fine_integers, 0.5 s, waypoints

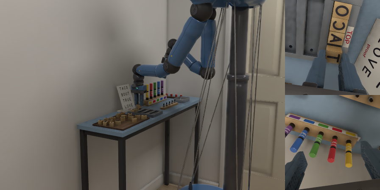R 372 -357 224, 29 -14 -95, -13 97 -19, 94. L 495 -117 57, -1 -4 -100, 96 -28 0, 25. Base. Camera -67 2035 531, 24 -95 -18, -97 -24 0
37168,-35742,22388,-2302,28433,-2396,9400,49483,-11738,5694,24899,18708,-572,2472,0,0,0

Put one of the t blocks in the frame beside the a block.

37187,-35722,22390,-2303,28435,-2399,9400,49538,-11470,3580,24822,18598,-736,3972,-4,2,-2
